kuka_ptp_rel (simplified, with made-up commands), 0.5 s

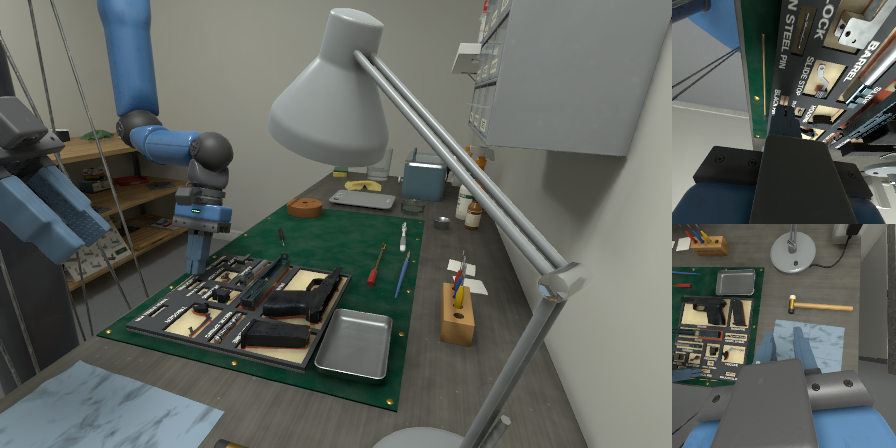R joints 27 -6 131 25 -92 -32, 468 -306 241, 62 15 -77, 24 -97 0, 27. L joints -26 -8 103 18 -87 117, 354 4 43, -1 -34 -94, 100 0 -1, 2. Torso joints 845. Base. Camera 765 -539 374, -23 91 -34, 96 26 5

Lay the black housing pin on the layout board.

L: PTP_REL {A1 -0.67, A2 -0.07, A3 -0.97, A4 0.78, A5 1.93, A6 -0.16}
L: GRIP(0.1)
